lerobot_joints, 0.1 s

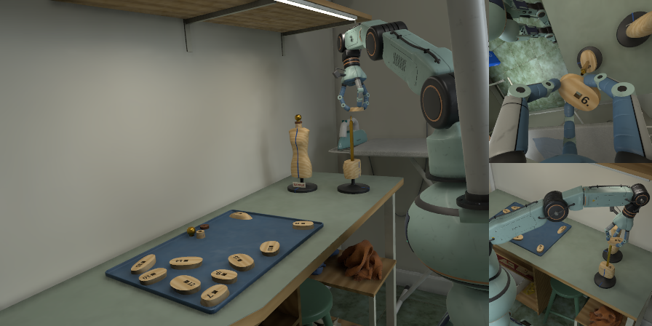R joints 52 54 32 5 107 0, 370 -469 327, -18 23 -96, 59 -75 -29, 46, tips 0 -26 145, 30 14 146, -30 15 146. Torso joints 295. Base. Camera -129 950 419, 58 -79 -19, -81 -58 -9
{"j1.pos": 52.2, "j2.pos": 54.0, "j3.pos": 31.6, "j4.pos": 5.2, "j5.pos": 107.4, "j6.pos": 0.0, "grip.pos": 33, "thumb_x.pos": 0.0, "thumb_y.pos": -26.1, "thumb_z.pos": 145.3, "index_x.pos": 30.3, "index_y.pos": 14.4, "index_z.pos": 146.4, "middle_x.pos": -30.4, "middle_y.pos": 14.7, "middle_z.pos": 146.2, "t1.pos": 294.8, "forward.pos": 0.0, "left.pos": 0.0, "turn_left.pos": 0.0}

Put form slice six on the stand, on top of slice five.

{"j1.pos": 50.6, "j2.pos": 49.6, "j3.pos": 40.6, "j4.pos": 5.0, "j5.pos": 102.1, "j6.pos": -0.8, "grip.pos": 24, "thumb_x.pos": 0.0, "thumb_y.pos": -31.1, "thumb_z.pos": 146.3, "index_x.pos": 25.3, "index_y.pos": 15.4, "index_z.pos": 146.4, "middle_x.pos": -25.4, "middle_y.pos": 15.7, "middle_z.pos": 146.2, "t1.pos": 294.9, "forward.pos": 0.0, "left.pos": 0.0, "turn_left.pos": 0.0}
